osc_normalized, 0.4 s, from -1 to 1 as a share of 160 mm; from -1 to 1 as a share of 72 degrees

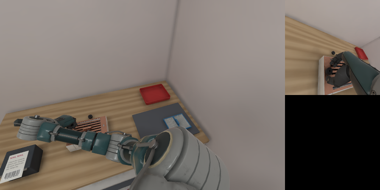R 587 -239 91, 0 0 -100, 22 -97 0, 38, tips 15 20 124, 23 74 125, 6 74 125, -10 40 66, -22 39 59. Base. Head -64 44. Camera 89 -77 694, 31 -65 -69, -90 -43 0

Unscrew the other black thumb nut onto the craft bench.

[0.000, -0.004, -0.030, 0.000, 0.000, 0.000, 0.34, -0.004, -0.006, 0.006, 0.000, -0.004, -0.001, 0.000, 0.000, 0.003, 0.000, 0.000, 0.007, 0.000, 0.000, 0.006, 0.000, 0.000, 0.000, 0.000, 0.000]
